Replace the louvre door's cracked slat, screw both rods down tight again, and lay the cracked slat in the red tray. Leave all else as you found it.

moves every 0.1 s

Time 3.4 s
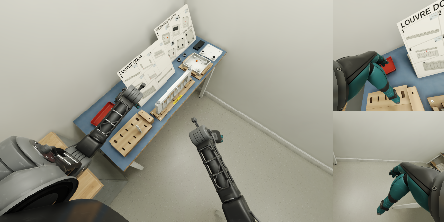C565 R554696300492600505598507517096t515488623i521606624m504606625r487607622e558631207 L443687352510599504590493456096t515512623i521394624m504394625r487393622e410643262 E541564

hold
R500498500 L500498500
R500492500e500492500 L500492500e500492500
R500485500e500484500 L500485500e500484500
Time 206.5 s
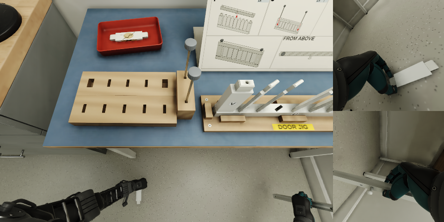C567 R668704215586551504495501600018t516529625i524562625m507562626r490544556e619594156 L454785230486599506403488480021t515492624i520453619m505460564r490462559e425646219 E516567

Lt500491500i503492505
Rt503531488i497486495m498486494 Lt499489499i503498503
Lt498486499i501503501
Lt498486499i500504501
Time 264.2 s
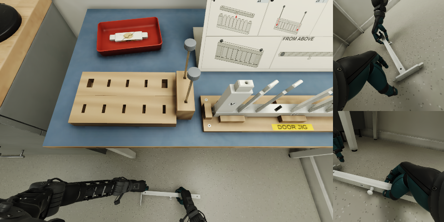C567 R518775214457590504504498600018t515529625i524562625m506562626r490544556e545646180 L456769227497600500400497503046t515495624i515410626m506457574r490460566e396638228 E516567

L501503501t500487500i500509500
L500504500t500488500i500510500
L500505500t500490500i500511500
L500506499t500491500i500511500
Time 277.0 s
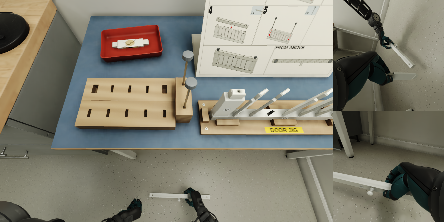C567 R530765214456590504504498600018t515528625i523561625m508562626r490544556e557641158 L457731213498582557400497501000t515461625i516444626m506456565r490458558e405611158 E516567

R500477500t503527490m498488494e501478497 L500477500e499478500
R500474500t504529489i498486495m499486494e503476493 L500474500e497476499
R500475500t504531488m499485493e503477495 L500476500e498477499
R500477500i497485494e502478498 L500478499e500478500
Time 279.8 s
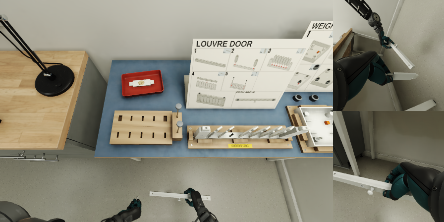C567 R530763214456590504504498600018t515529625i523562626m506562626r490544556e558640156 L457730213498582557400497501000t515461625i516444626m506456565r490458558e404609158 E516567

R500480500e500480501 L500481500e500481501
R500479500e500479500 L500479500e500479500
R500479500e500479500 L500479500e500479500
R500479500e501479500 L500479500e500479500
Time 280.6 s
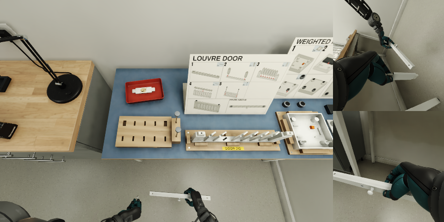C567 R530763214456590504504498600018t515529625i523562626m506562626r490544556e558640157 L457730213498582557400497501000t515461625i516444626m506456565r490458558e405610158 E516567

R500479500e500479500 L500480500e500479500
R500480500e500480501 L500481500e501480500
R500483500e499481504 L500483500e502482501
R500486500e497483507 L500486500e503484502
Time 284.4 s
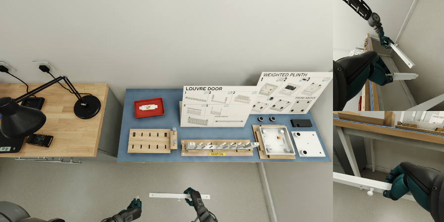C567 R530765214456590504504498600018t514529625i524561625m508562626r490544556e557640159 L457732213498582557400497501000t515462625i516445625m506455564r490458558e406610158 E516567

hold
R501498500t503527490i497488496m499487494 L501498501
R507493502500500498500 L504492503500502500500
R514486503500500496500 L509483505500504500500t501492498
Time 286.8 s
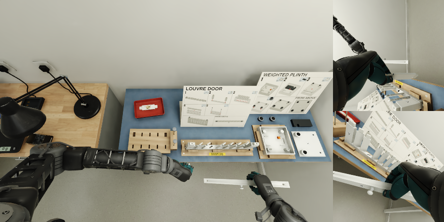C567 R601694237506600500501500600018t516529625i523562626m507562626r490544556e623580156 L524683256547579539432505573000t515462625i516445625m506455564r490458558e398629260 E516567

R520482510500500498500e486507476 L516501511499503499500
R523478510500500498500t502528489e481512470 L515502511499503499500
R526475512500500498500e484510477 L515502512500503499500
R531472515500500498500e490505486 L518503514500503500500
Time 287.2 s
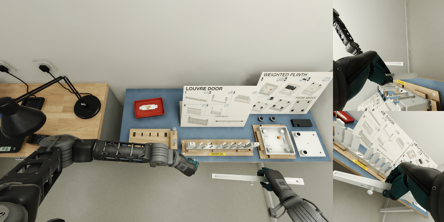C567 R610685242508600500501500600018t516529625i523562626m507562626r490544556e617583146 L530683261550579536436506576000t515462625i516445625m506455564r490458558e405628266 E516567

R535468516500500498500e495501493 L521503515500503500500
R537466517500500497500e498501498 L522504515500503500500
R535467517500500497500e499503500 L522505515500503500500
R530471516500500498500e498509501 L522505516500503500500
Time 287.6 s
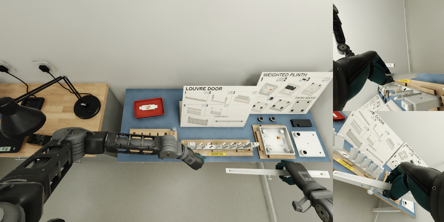C567 R625672250512599500501500600018t516529625i523562626m507562626r490544556e616584145 L540685267551579533439506579000t515462625i516445625m506455564r490458558e415627272 E516567

R526476513500500498500e497512501 L522505516500503500500
R520482509e496514501 L522505516500502500500t502492497i501506498
R514487506e496513501 L522504516500502500500
R508492504e497509500 L519504513500502500500
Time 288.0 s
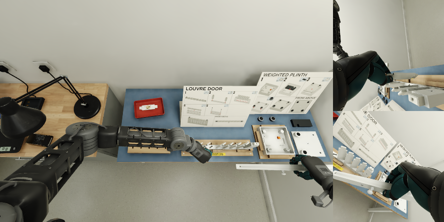C567 R634663254514599500501500600018t516529625i523562626m507562626r490544556e615589145 L549688274553579531442506581000t515461624i516445625m506455564r490458558e426625276 E516567

Re499503500 L515503511500502500500
L509502507
hold
Rt501528489i499486495m499486493
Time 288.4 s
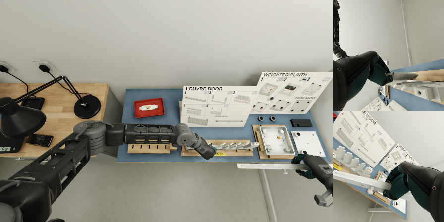C567 R635662255514599500501500600018t516529625i523562626m507562626r490544556e614590145 L554688277553579530444506583000t515461624i516445625m506455564r490458558e431625277 E516567

hold
hold
L506501503501501500500
L512501506
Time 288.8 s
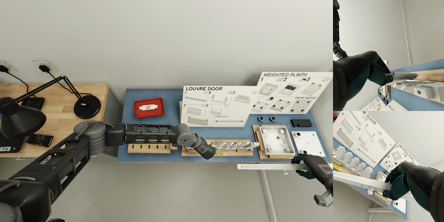C567 R635663255514599500501500600018t515529625i524562626m507562626r490544556e614590145 L554689278553579530444506583000t515461624i516445625m506455564r490458558e432625277 E516567

L517500508501501500500
L517501509
L516502509
L515502509
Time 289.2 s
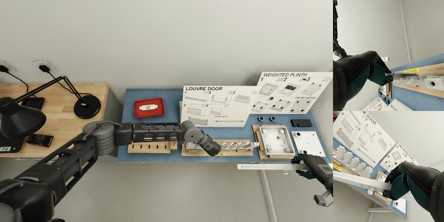C567 R635663255514599500501500600018t515529625i524562626m507562626r490544556e614590145 L561689282554579531445505583000t515461624i516445625m506455564r490458558e440624276 E516567

L512501508
L509501506
L505501503
hold
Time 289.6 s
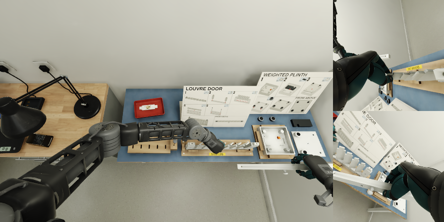C567 R635663255514599500501500600018t515529625i524562626m507562626r490544556e614590145 L565690284554579531445505583000t515461624i516445625m506455564r490458558e445624276 E516567

hold
hold
L500501500
L500503500
L500504500
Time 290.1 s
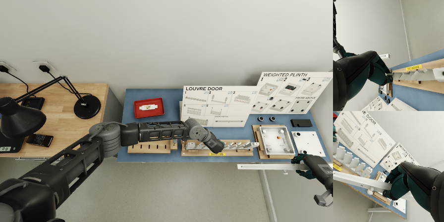C567 R635663255514599500501500600018t515529625i524562626m507562626r490544556e614590145 L565690284554579531445505583000t515461624i516445625m506455564r490458558e445624275 E516567

L500504500
L500504500
L500504500
L500505500
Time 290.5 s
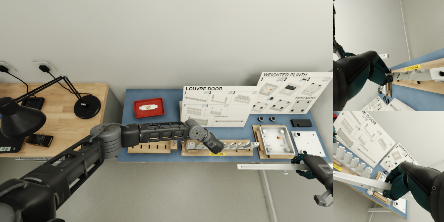C567 R635663255514599500501500600018t515529625i524562626m507562626r490544556e614590145 L565692284554579531445505583000t515461624i516445625m506455564r490458558e446625274 E516567

L500506500
L500506500
L500505500
L500505500
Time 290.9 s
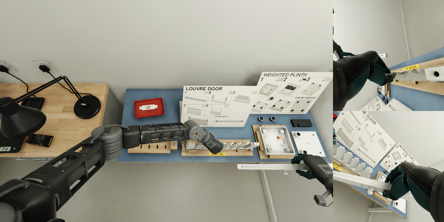C567 R635663255514599500501500600018t515529625i524562626m507562626r490544556e614590145 L565695284554579531445505583000t515461624i516445625m506455564r490458558e446626273 E516567

L500504500
L500504500500501500500
L500504500
hold
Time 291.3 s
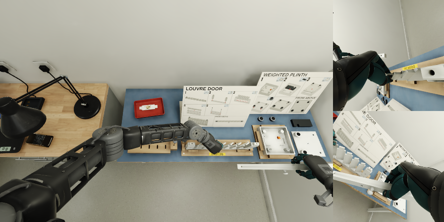C567 R635663255514599500501500600018t515529625i524562626m507562626r490544556e614590145 L566696284554579530446505584000t515461624i516445625m506455564r490458558e447626272 E516567

Rt501529489 L500500500
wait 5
Lt500494498
Lt500498499i500503499
Lt500501500i500499500
Lt500502500i499497500
Lt500504500i499495500
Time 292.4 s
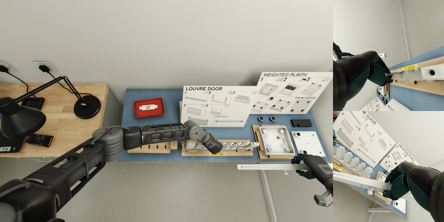C567 R635663255514599500501500600018t515529625i524562626m507562626r490544556e614590145 L565696284554579530446505584000t515463624i516443625m506455564r490458558e447626272 E516567

L500498500t500511500i499489500m500500502r500501503
L500488499t500509500i499491500m500503504r500501505
L499477500499499501500m500502505r500502506
L497466502497498504500i500499500m500500503r500501505
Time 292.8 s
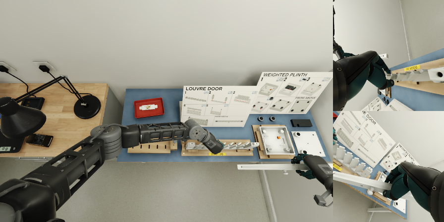C567 R635663255514599500501500600018t515529625i524562626m507562626r490544556e614590145 L565693284554579530446505584011t515472624i515434625m507457567r490459561e445625275 E516567

L494461504494497508500m500500502
L490463506490494513500m500500502r500500502
L485468508487492518500m500500502
L484471508485491521500m500500502
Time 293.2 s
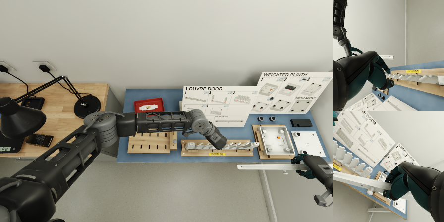C567 R635663255514599500501500600018t515529625i524562626m507562626r490544556e614590145 L560676286535591522438505578012t515473624i515433625m507457570r490460566e443616284 E516567

L483472509484490521500m500500502e508475517
R496499503500500503500e501502503 L482473509485488519500m500500502
R492499506500500507500e500507504 L480476511486485517500m500500502
R488499509500500510500e501509507 L479483513490480512500
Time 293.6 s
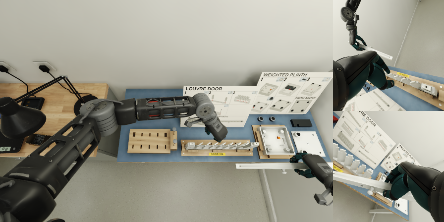C567 R633662256509600500501500600018t515529625i524562626m507562626r490544556e614591146 L551665289506600505424501565012t515473624i515433625m507457573r490460566e444607290 E516567

R484499511500500512500 L478489514494476506500m499499502
R480499514500500515500 L477494514497474502500
R478499516500500518500 L477495514499473500500
R477500517501500519500 L478496514500473500500
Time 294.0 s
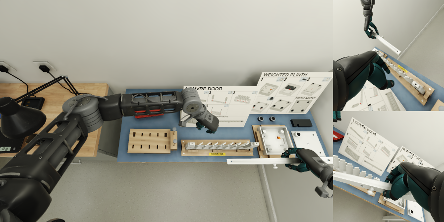C567 R624662261488599500501501600018t515529625i524562626m507562626r490544556e617592152 L541662295500600500405500532013t515473624i515433625m506456574r490460566e431606292 E516567

R474502519501500518500 L478497514500473500500
R468508522501499518500 L478496514500473500500
R463515524501499517500 L478496515500473500500
R461521525501500514500 L478496515500473500500
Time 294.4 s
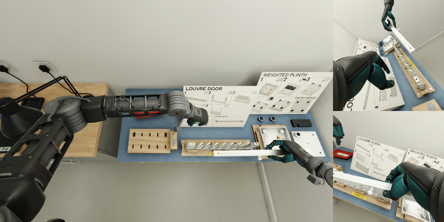C567 R610665270462593500500500600018t515529624i524562625m507562626r490544556e621595161 L531660302500600500400500492013t515473624i515433625m506456574r490460566e418606291 E516567

R461524524501500512500 L478496514500472500500
R463524523501499510500 L477496514500472501500e482502494
R466522521501499509500 L477496515500473500500
R473519517501500507500 L477498518501473499500
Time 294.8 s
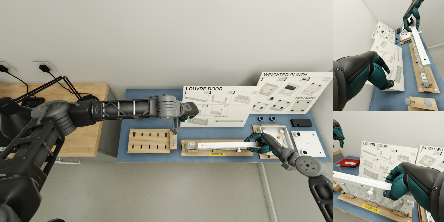C567 R594675280448586501500499600018t515529624i524562625m507562626r490544556e616609170 L521658308500600500412500452013t515473624i515433625m506456574r490460566e409608288 E516567

R480517512501500505500 L475501521502473499500
R489516507501500503500 L471505528505475498500
R494516504 L469509536507477496500
R498516500500500501500 L468513539509479495500
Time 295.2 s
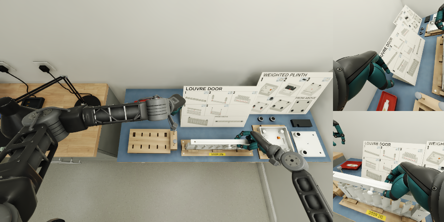C567 R588682284444583501500498600018t515529624i524562625m507562626r490544556e611617174 L509660320503600506436507423013t515473624i515433625m506456574r490460566e402611282 E516567

R499513500 L468513539510480495500e485505488
R501507500 L469513539510480495500e488505489
L470513540509481495500e492507490
L471514538509482495500e496509490
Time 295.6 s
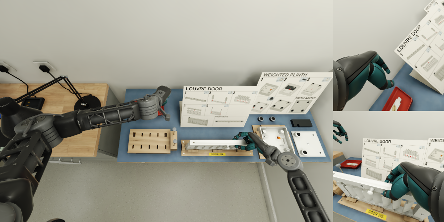C567 R588686284443582501500498600018t515529624i524562625m507562626r490544556e609619175 L498665336507598520459521411013t515473624i515433625m506456574r490460566e396614278 E516567

L472512535509482496500e499509491
L479509527507486497500
L486507518505491498500
L493504509
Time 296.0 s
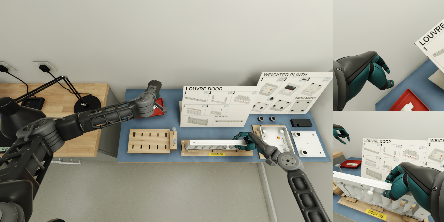C567 R588686284444583502500498600018t515529624i524562625m507562626r490544556e609619174 L487669351506594533483533407013t515473624i515433625m506456574r490460566e396617275 E516567

L498501503501498500500
hold
L501500499500500500500
R499500500
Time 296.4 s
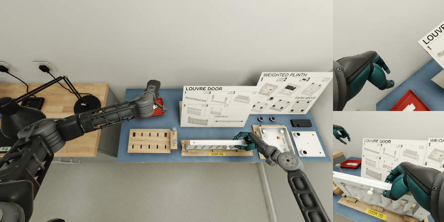C567 R588686284444583501500498600018t515529624i524562625m507562626r490544556e609619175 L486670351506594533484534407013t515473624i515433625m506456574r490460566e397617275 E516567

R498502501
R498503502
R499504501
R499505500
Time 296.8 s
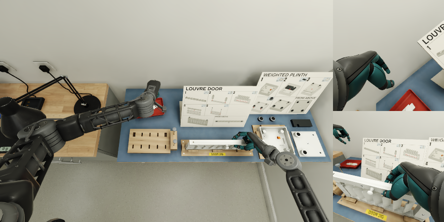C567 R587687284443582502500498600018t515529624i524562625m507562626r490544556e608620175 L486670351506594533484534407013t515473624i515433625m506456574r490460566e397617274 E516567

R500505500
R500504500
L500500501
hold
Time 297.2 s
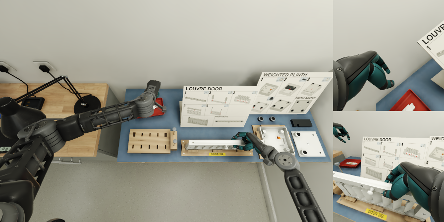C567 R587689284443582502500498600018t515529624i524562625m507562626r490544556e608621175 L486670351506594533484534407013t515473624i515433625m506456574r490460566e397617274 E516567

R500500500
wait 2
R500500500
R500501500
R500502500
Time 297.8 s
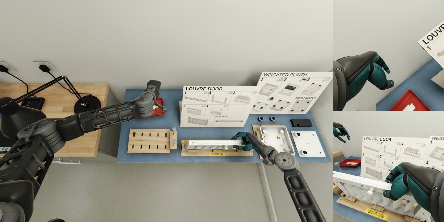C567 R587689284444583502500498600018t515529624i524562625m507562626r490544556e608621175 L486670351506594533484534407013t515473624i515433625m506456574r490460566e397617275 E516567

R500502500
R500502500
hold
R500502500
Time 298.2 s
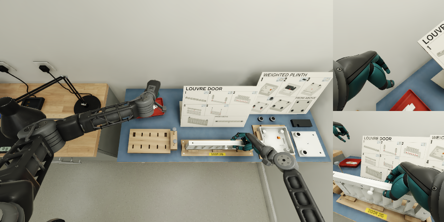C567 R587690284443582502500498600018t515529624i524562625m507562626r490544556e607621176 L486670351506594533484534407013t515473624i515433625m506456574r490460566e397617275 E516567

R501502500
R500503500
R500503501
R500504500
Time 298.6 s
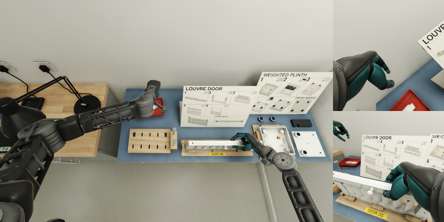C567 R587692284443582502500498600018t515529624i524562625m507562626r490544556e607622176 L486670351506594533484534407013t515473624i515433625m506456574r490460566e397617275 E516567

R500504500t503529489m499486494
R500504500
R500504500
R500505500
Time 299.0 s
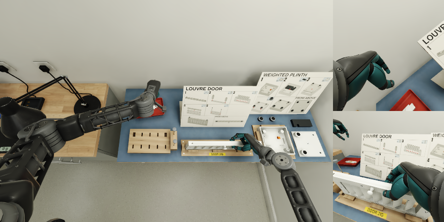C567 R587694284443582502500498600018t515529624i524562625m507562626r490544556e606623177 L486670351506594533484534407013t515473624i515433625m506456574r490460566e397617275 E516567

R500506500
R500504500
R500500500
hold
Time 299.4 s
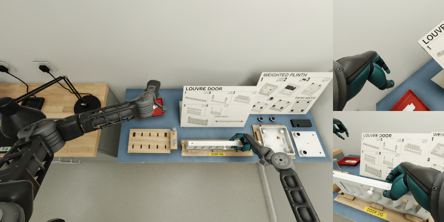C567 R587695284444583502500498600018t515529625i524562626m507562626r490544556e605624177 L486670351506594533484534407013t515473624i515433625m506456574r490460566e397617275 E516567

hold
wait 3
R500500500499500500500t502526491i498488496m499487495
Rt501512497i499495499m499494498
Rt500499500i500501500m500501500
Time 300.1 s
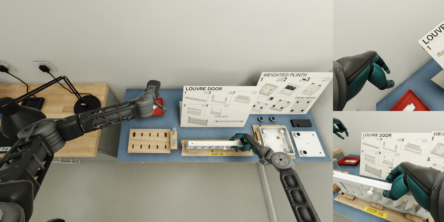C567 R587694284444583501500499600019t515528625i524562626m506562626r490544556e605623177 L486670351506594533484534407013t515473624i515433625m506456574r490460566e397617274 E516567

Rt500497500i500503500m500502500
Rt500496500i500504500m500504500
R500498500t500489499i500513499m500513499r500498503
R500489500t500484499i500517499m500519499r500499505
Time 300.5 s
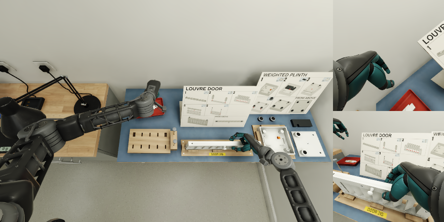C567 R587694284443582501500499600036t515520624i524571625m506571626r490542557e606623177 L486670351506594533484534407013t515473624i515433625m506456574r490460566e397617275 E516567

R499478500t500489500i500514500m500514500r500499505
R493470500501498497500i500507500m500507500r500499505
R484468501502495494500r500499504
R473477501502492491500r500498504
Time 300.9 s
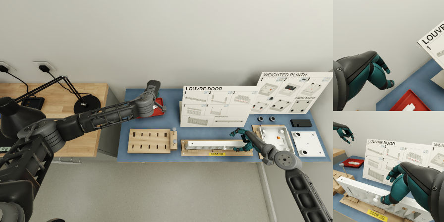C567 R582682284449586500495497600055t515512625i524581625m506582626r490541564e610618174 L486670351506594533484534407013t515473624i515433625m506456574r490460566e397617275 E516567

R465488501503489488500
R461492501503488487500
R460493501503488487500r500500501
R461493501503488486500
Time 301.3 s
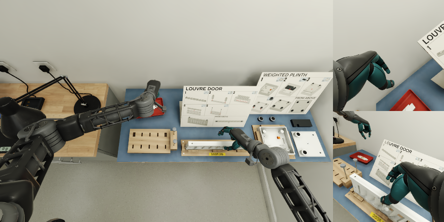C567 R567679284467594496476496597055t515512625i524582625m506582625r490540566e611617177 L486670351506594533484534407013t515473624i515433625m506456574r490460566e397617275 E516567

R460494500503488486500
R460494500503489486500
R461493501503489487500
R460494501503488487500
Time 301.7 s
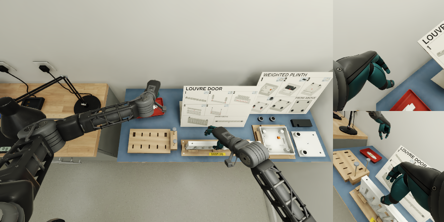C567 R551676284488599497459498591055t515512625i524582625m506582625r490540566e607623182 L486670351506594533484534407013t515473624i515433625m506456574r490460566e397617275 E516567

R459496500503487488500
R455499500502485491500
R453503500502483494500
R452507500501482497500
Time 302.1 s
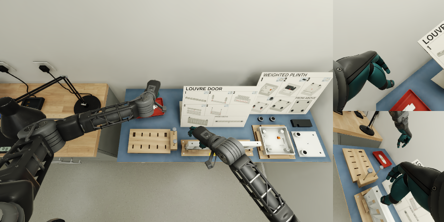C567 R532677284500600500439500579055t515512625i524582625m506582625r490540566e600629191 L486670351506594533484534407013t515473624i515433625m506456574r490460566e397617274 E516567

R452508500500482499500
R454508500500483500500
R458508500500484501500
R468507500500487501500
